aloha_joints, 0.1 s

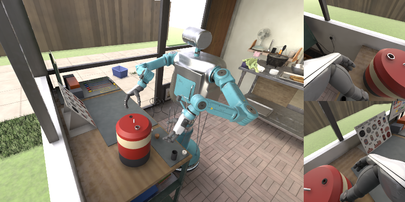R joints 81 15 -71 90 39 -84 144, 605 15 292, 39 66 -64, 58 -72 -39, 80, tips 15 -1 125, 21 94 125, 4 94 125. L joints 61 60 -44 104 65 -75 97, 556 296 279, 19 -65 -73, -68 -63 38, 80, tips 15 1 125, 21 -94 125, 4 -94 126. Torso joints 349. Base. Camera 971 702 832, -50 -67 -55, -82 58 5
[1.068, 1.054, -0.764, 1.814, 1.141, -1.317, 1.685, 0.83, 0.015, 0.001, 0.125, 0.021, -0.094, 0.125, 0.004, -0.094, 0.126, 1.414, 0.257, -1.240, 1.579, 0.680, -1.468, 2.516, 0.83, 0.015, -0.001, 0.125, 0.021, 0.094, 0.125, 0.004, 0.094, 0.125, 0.349, 0.000, 0.000, 0.000]

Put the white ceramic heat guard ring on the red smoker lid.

[0.971, 1.182, -0.774, 1.990, 1.106, -1.305, 1.704, 0.83, 0.015, 0.000, 0.125, 0.021, -0.094, 0.125, 0.004, -0.094, 0.126, 1.422, 0.351, -1.229, 1.638, 0.763, -1.412, 2.324, 0.83, 0.015, -0.001, 0.125, 0.022, 0.094, 0.125, 0.004, 0.094, 0.125, 0.349, 0.000, 0.000, 0.000]
